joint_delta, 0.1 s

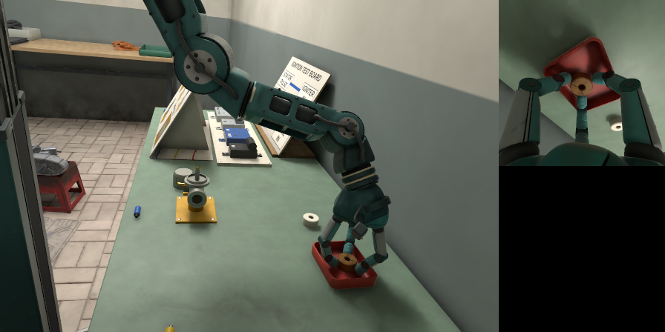R joints 29 23 54 -35 -51 -119, 465 -269 824, 1 0 -100, -29 96 0, 39, tips 0 -29 152, 24 14 152, -23 13 152. Torso joints 812. Base. Camera 34 -656 1234, 42 81 -41, 90 -42 10

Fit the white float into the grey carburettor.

R500500501500500500503t500499500i502501500m498501500 B500500500
